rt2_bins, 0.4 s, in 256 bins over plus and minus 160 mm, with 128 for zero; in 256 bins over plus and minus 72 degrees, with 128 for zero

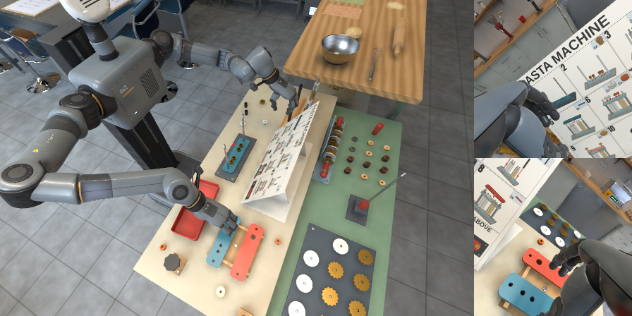R 624 -280 133, 0 -1 -100, 100 0 0, 70, tips 17 3 124, 28 90 125, 6 90 124, -16 90 121. L 655 202 224, -1 4 -100, -99 -14 0, 36, tips 17 -20 124, 26 -73 125, 6 -73 125, -15 -73 121. Base. Camera 799 -430 857, -27 46 -85, 89 44 -5

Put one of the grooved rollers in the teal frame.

0 128 128 128 128 128 128 69 128 128 128 128 128 128 128 128 128 128 128 128 167 182 148 126 128 128 159 128 128 128 128 128 128 128 128 128 128 128 128 128 128 128
